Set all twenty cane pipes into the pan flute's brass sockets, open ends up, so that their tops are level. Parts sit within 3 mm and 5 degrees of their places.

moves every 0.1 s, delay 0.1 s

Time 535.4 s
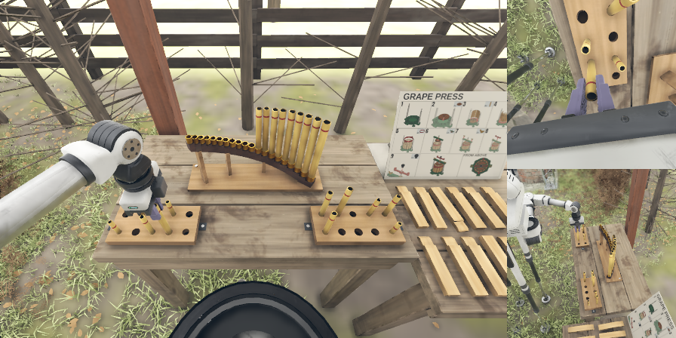C548 R441627326500600500496500600015e411562241 E500549

R500479500
R506468505
R517465515
R528468526
R536472533
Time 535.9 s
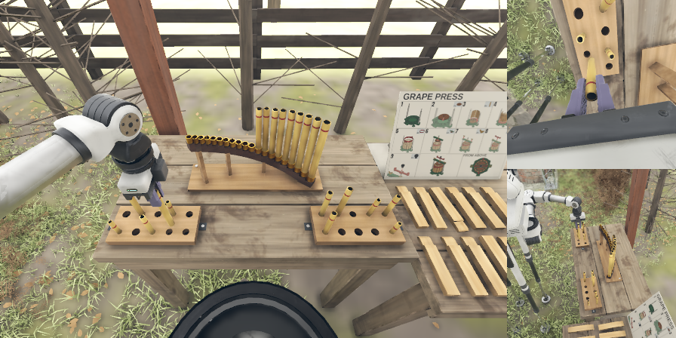C548 R444616329500600500496500600015e411556244 E500549

R540476536
R541478537e510488553
R541480538
R541481538
R541482539
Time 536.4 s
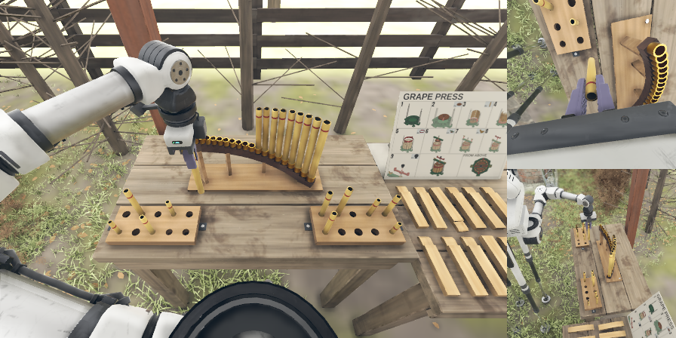C548 R466602348500600499496501600015e416548270 E500549

R541483539501500499500
R541483539
R540484540
R538485542
R534487544
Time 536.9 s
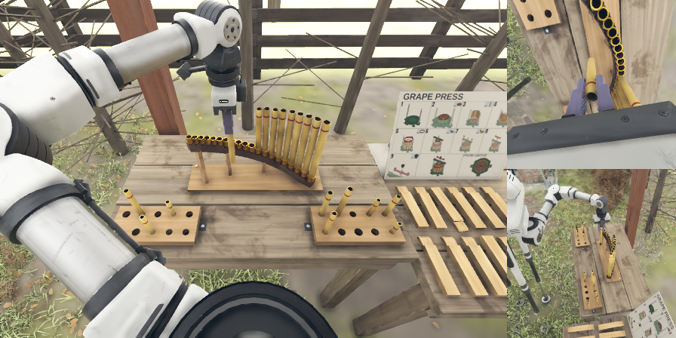C548 R484594367500600500496500600015e429542295 E500549

R525491540
R513497532
R504500521
R500501510
R500500503
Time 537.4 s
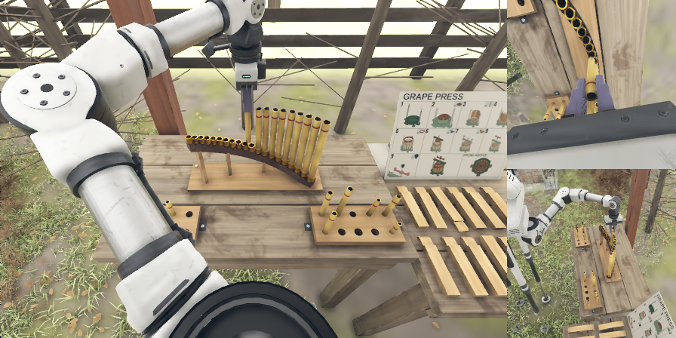C548 R495591385500600500496500600015e443541311 E500549

hold
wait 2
R505503500
R509508501
R508514501
R503518501e498512504
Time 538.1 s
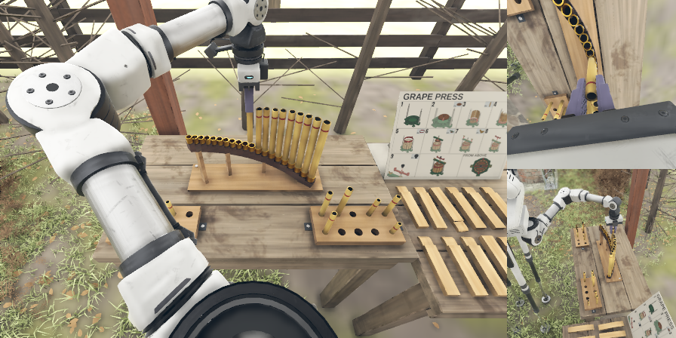C548 R497592385500600500496500600015e444542312 E500549

R500520500
R500519500
R500513500
hold
hold
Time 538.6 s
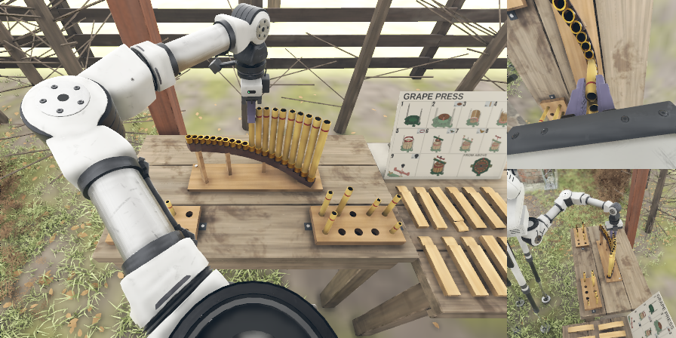C548 R498601385500600500496500600015e443546313 E500549

R500501500500500500519
hold
hold
hold
hold
hold
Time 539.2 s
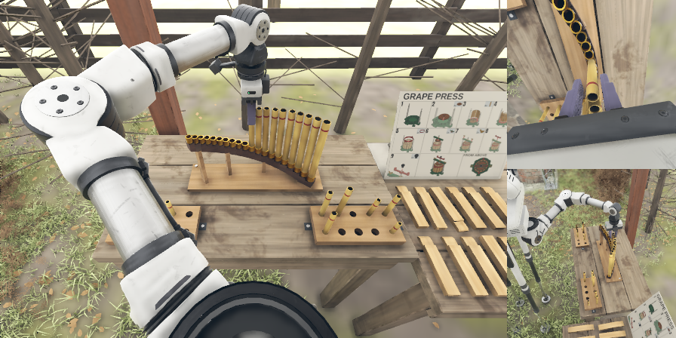C548 R498601385500600500496500600034e443546313 E500549

hold
hold
R501493501
R504482501500501500500
R508472500500502500500
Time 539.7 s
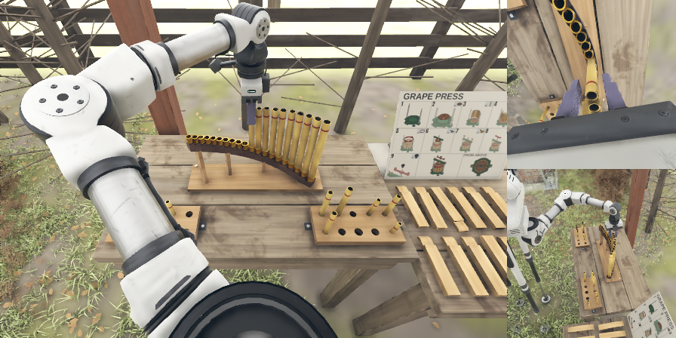C548 R498599386500600500496500600034e443546313 E500549

R511470499500504500500
R514475496500506500500
R517482491499507500500
R519490485499506500500
R521495481500506500500
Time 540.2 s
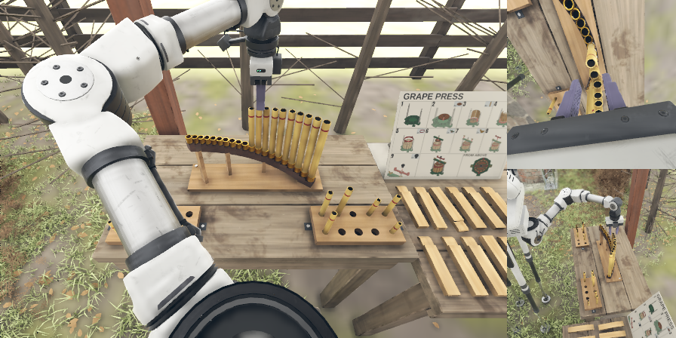C548 R505587383500600500505500600034e448540314 E500549

R523500479500506500500
R523503478500506500500
R524506477500506500500
R525509477500506500500
R526511477500506499500e501510507
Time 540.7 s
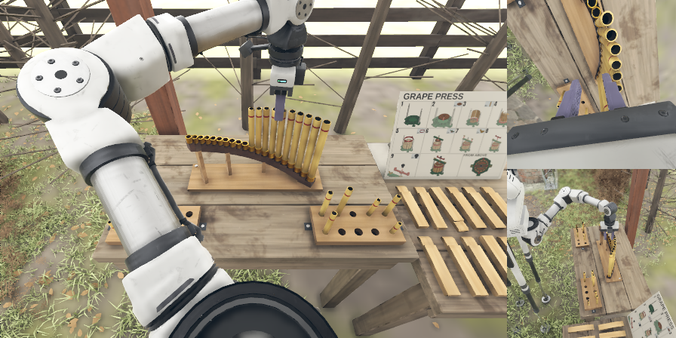C548 R517588372500600500516500599034e448538313 E500549

R526514478499506499500e502520512
R526516479499507500500e504519513
R527517480500507500500e508511511
R528516480500506500500e510506510
R527518480500506500500
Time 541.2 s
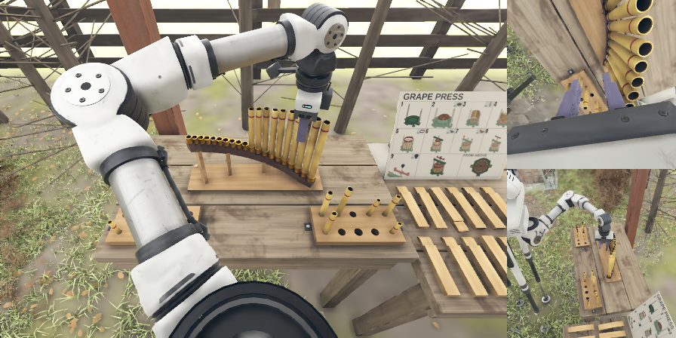C548 R529595362500600500526500597034e450545318 E500549

R527518481500506500500
R527518482500506500500
R527518482500506500500
R526518482500506499500
R526518482500506499500
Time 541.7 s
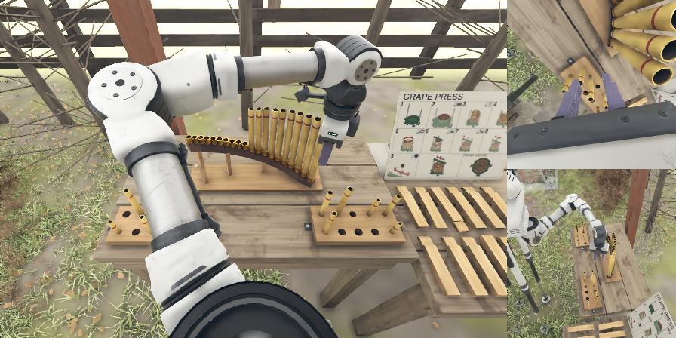C548 R544605352500600500537500593034e457547324 E500549

R525517482500506500500
R524516484500506500500
R522515485499507500500
R520514487499505500500
R517512489500503500500
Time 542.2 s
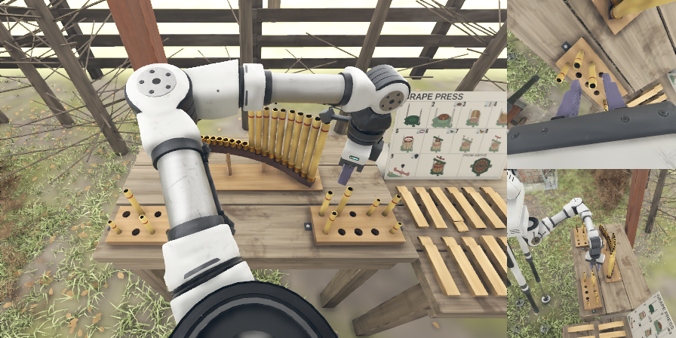C548 R556613343500600499547501588034e466550329 E500549

R512508492
hold
hold
hold
R500500500
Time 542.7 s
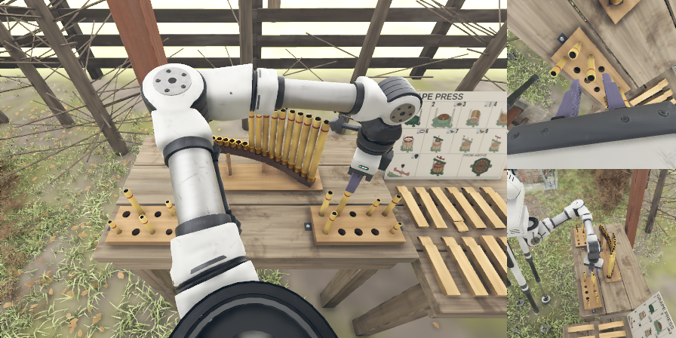C548 R560616340500600500548500587034e471551331 E500549

R500502500
R500513500e499511503
R499524500e499515504
R499528500
R500524500
R500515500
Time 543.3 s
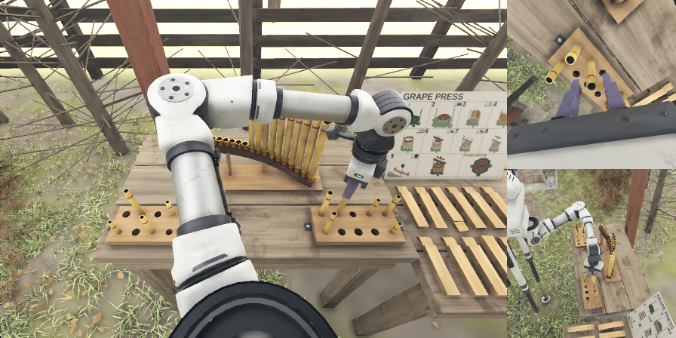C548 R560622340500600500548500587034e470555332 E500549

hold
hold
R500499500500501500466
hold
R500500500500500500500
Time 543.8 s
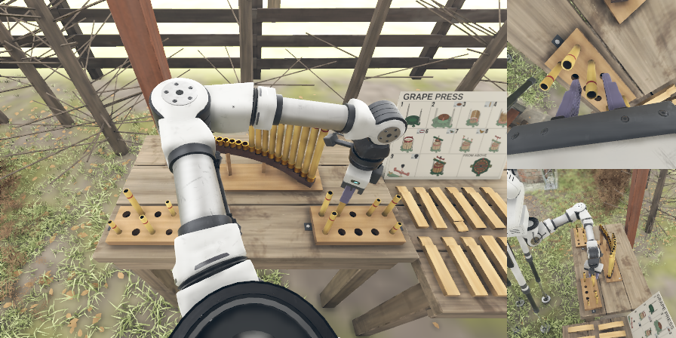C548 R560627340500600500549500587034e471557333 E500549

hold
hold
hold
R500498500
R500488500500499500500
R499476501500497500500
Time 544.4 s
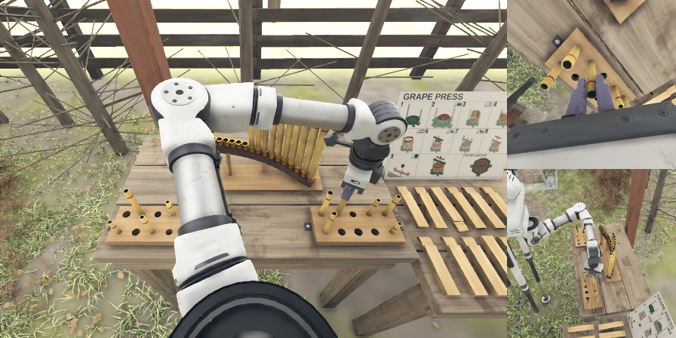C548 R560627340500600500549500587015e471557333 E500549

R494469507500494500500
R486468514500492500500
R477470521500490500500
R469472525500490500500
R462475526500490500500
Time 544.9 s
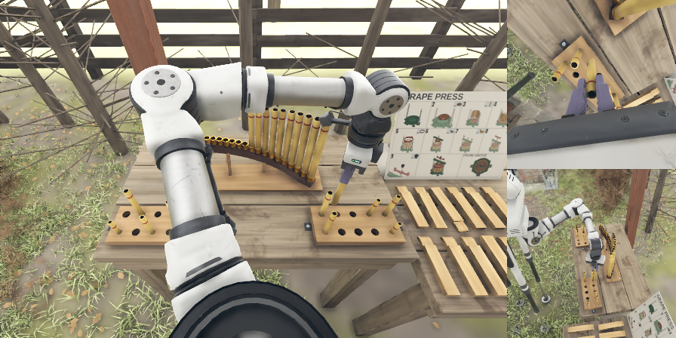C548 R555613345500600500539500592015e466550329 E500549

R457476526500490500500
R453478525500490500500e470496481
R451479524500490500500e471497480
R449481523500490501500e473496479
R449481523500489501500e476496480
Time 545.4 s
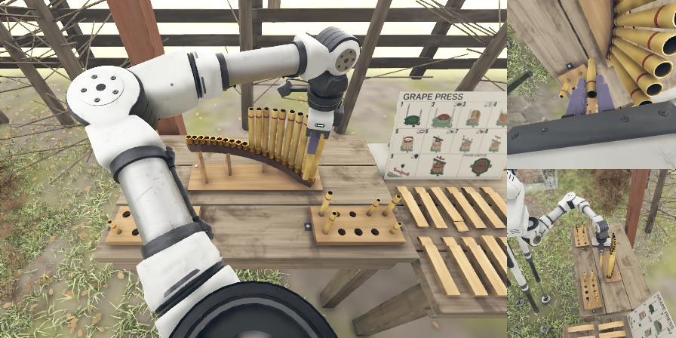C548 R533601358501600500522500598015e451546319 E500549

R449481523500490500500e479496481
R450482524500490500500
R451485525500490501500
R454487526500489501500
R459491526500490500500
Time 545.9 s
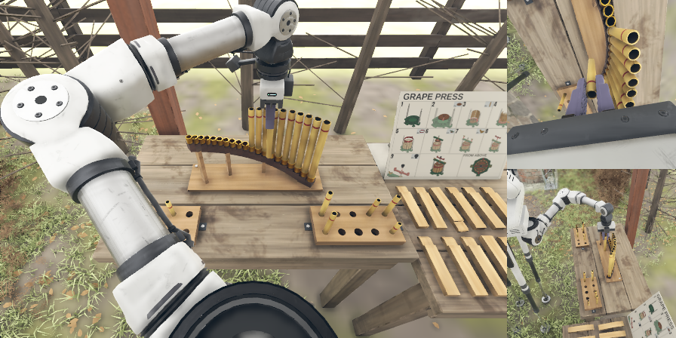C548 R507592371500600499504500600015e441544310 E500549

R465495526501490500500
R476499525501493500500
R487501523500496501500
R496502514
hold
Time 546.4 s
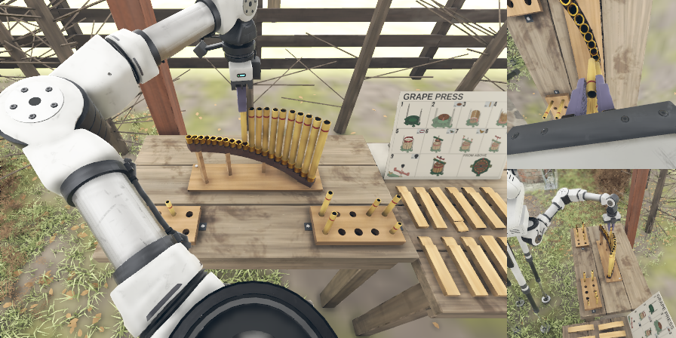C548 R492589383500600499490501599015e441544310 E500549

R500500500
R500500500
hold
hold
hold
R503503501
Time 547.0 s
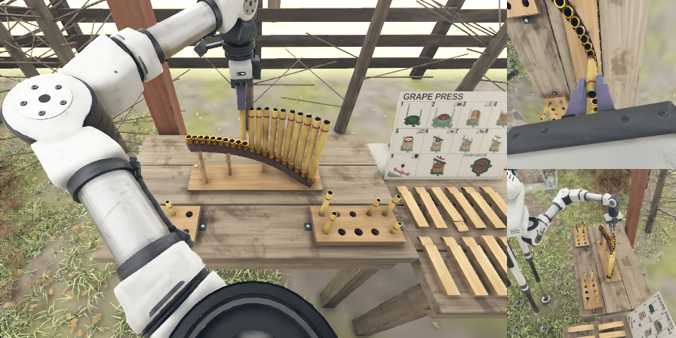C548 R491590385500600500489500599015e441544311 E500549

R505508502
R504514502
R501518500
R500520500
R500519500
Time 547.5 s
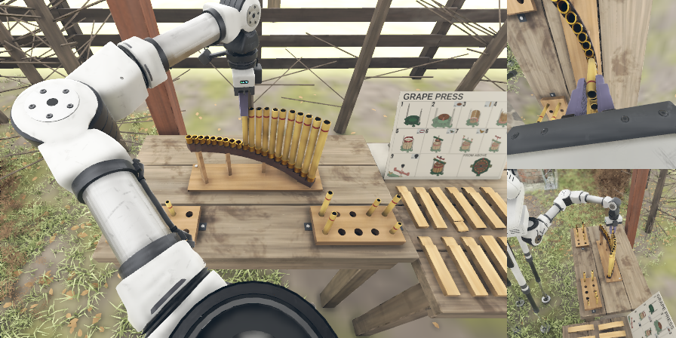C548 R493596385500600499489501599015e441546312 E500549

R500513500
hold
hold
R500503501500500499500
hold
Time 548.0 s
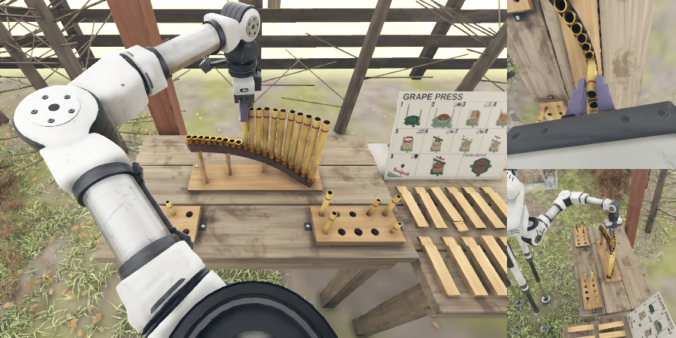C548 R493599385500600500489500599015e440549312 E500549

hold
R501503500500500500519
hold
hold
hold
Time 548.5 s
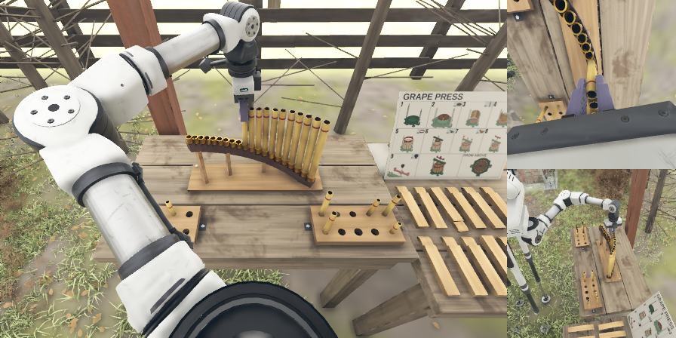C548 R493599385500600500489500599015e440549312 E500549

hold
hold
R498499499
R486498496
R472498490e483503484
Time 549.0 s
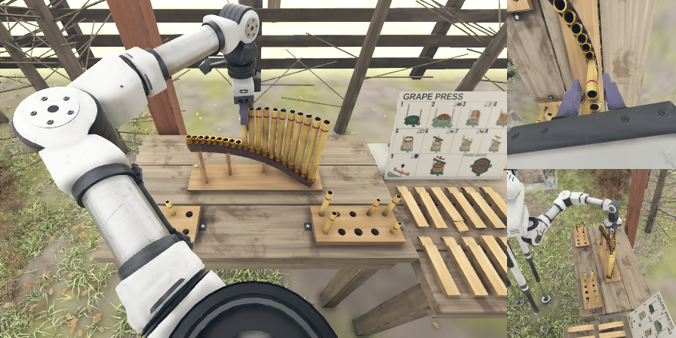C548 R492600385500600500489500599034e440549312 E500549

R460497482500499500500
R455497476
R451497472500499500500
R450498470500499501500
R450501468500498501500
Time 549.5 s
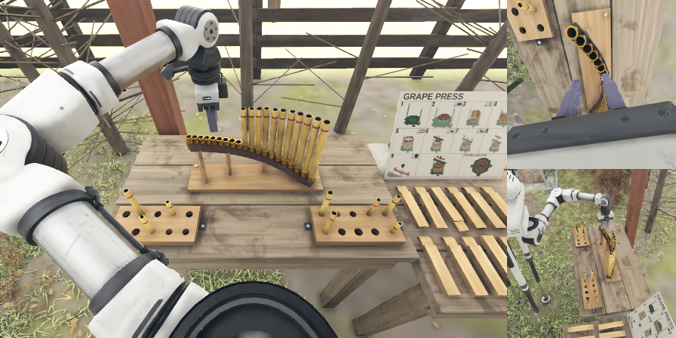C548 R473598376500600500488500599034e428549298 E500549

R451503468
R451507468
R451512469499499500500
R452517469499498500500e483515458
R454521470
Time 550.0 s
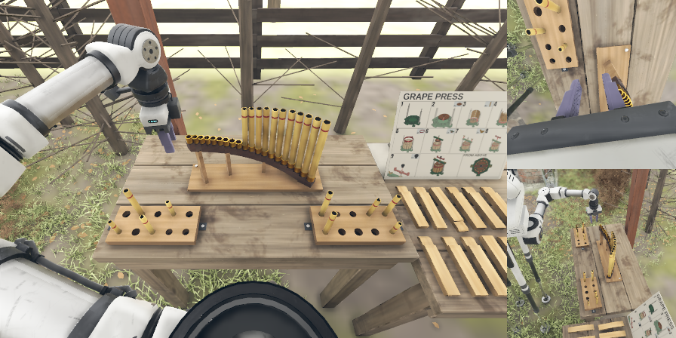C548 R446602358500600500486500599034e416551275 E500549

R456523471500499500500
R457524473500499500500
R461523475500498500500
R465522478
R474517484
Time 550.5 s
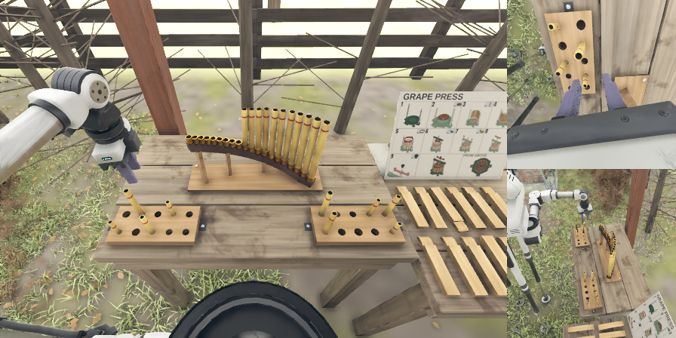C548 R424614344501600500483500599034e411560256 E500549

R482512489
R491506494
hold
hold
hold
R500513500
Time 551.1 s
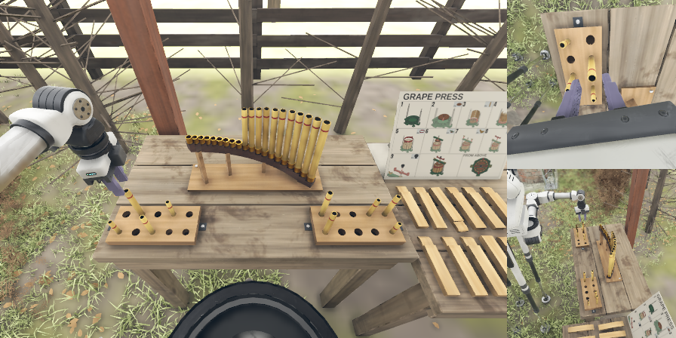C548 R418618340501600500483500599034e410563249 E500549

R500526500
R500530500
R500525500
R500515500
hold
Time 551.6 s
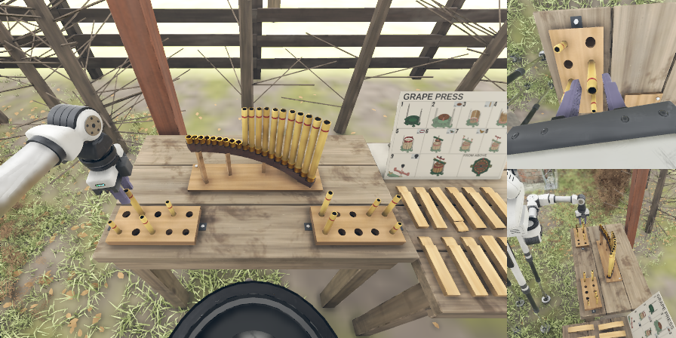C548 R418628340501600500483500599034e410567249 E500549

hold
R500499500500500500466
hold
R500500500
hold
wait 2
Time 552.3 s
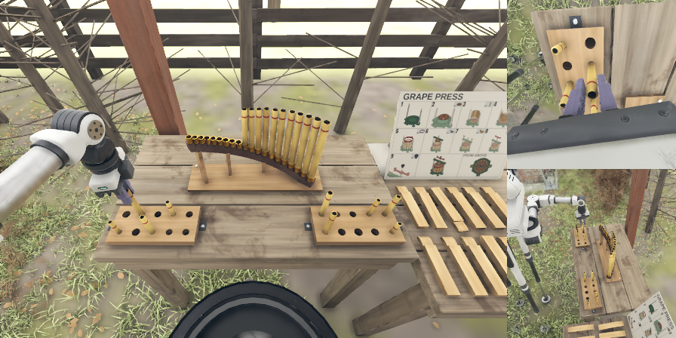C548 R418630340500600500483500599015e409568249 E500549

R500498500
R500488500
R501476500
R510470504
R522471509e502487512
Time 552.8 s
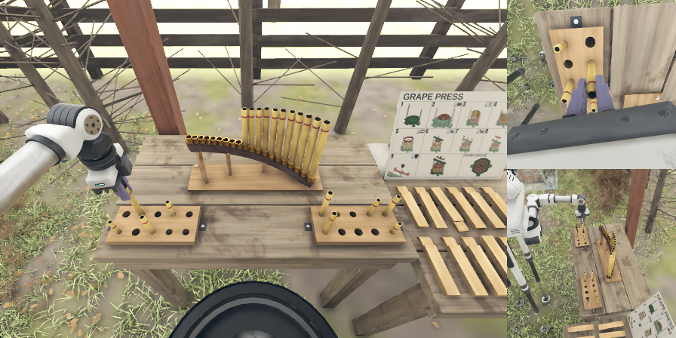C548 R418625340500600500483500599014e410566249 E500549

R533473514e503487521
R540474518e504486525
R545475519e505486529
R548477521
R550479522
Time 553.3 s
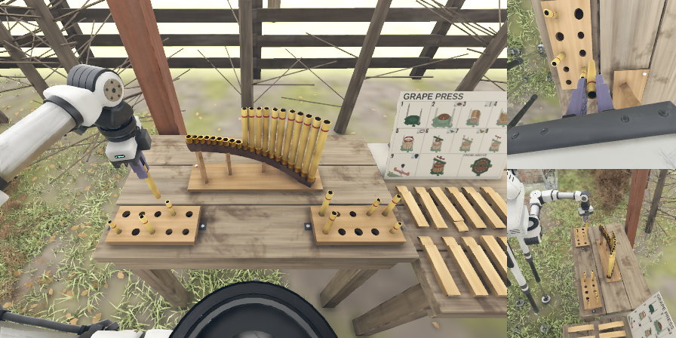C548 R432612346500600500483500599014e411558259 E500549

R550479523
R550479524
R550480524
R550481526
R548482527
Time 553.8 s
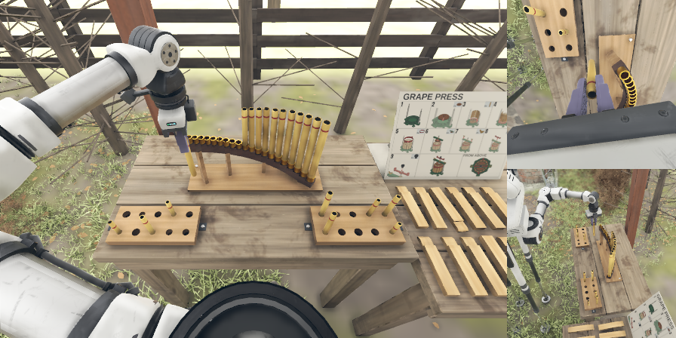C548 R460600359500600500483500599014e418550279 E500549

R544483529
R540484530e526493539
R534486533e527496538
R527489534
R517493531
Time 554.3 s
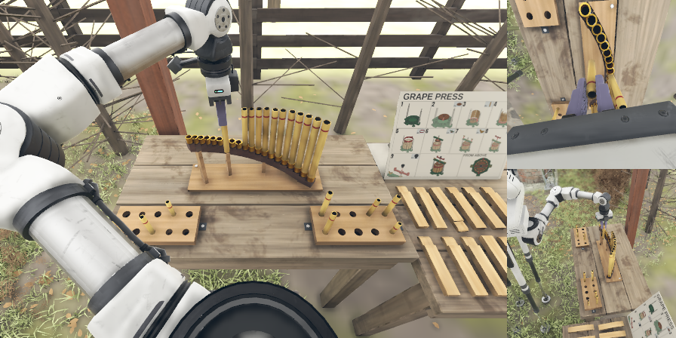C548 R481592374500600500483500599014e431545300 E500549

R510497524
R504499514
hold
hold
hold
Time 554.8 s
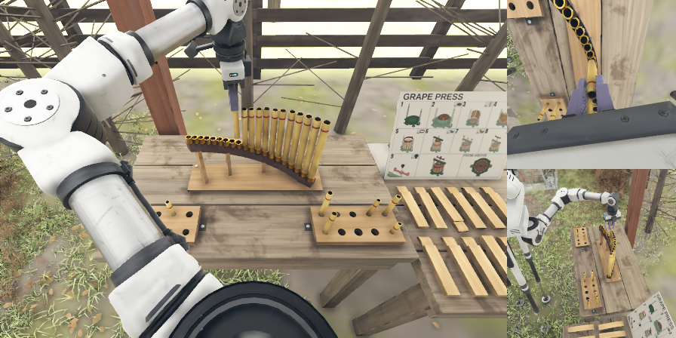C548 R487590384500600500483500599014e439544308 E500549

R500500500
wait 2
R502503501
R504508501
R504514501
R502518500
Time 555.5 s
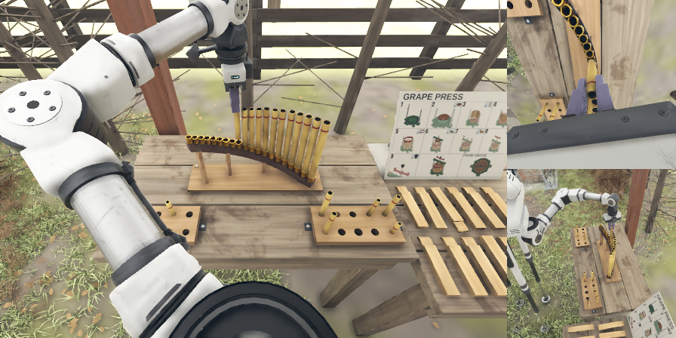C548 R487591384500600500483500599014e439545309 E500549

R500520500
R499519500
R500513500
hold
hold
